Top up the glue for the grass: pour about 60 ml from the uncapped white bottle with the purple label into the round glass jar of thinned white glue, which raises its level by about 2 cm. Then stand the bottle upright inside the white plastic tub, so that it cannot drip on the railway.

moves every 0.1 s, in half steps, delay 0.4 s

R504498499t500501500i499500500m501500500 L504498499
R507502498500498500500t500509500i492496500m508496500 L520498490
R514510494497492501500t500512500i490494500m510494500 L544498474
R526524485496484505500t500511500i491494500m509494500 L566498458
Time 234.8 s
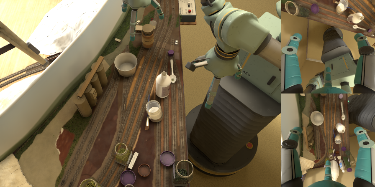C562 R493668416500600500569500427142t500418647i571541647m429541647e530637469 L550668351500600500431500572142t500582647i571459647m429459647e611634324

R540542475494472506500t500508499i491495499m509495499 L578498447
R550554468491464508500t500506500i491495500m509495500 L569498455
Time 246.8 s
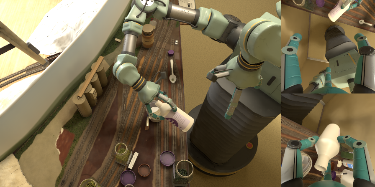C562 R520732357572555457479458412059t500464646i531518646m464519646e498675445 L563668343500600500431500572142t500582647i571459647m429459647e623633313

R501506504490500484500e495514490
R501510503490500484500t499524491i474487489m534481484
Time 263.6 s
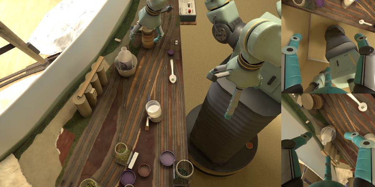C562 R496703432477597513505514401096t500444646i548528646m451528647e542640487 L563668343500600500431500572142t500582647i571459647m429459647e622633313

hold
hold
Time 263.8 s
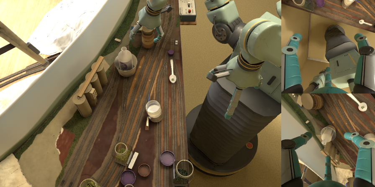C562 R496703432477597513505514401096t500444646i548528646m451528647e542640487 L563668343500600500431500572142t500582647i571459647m429459647e622633313

done
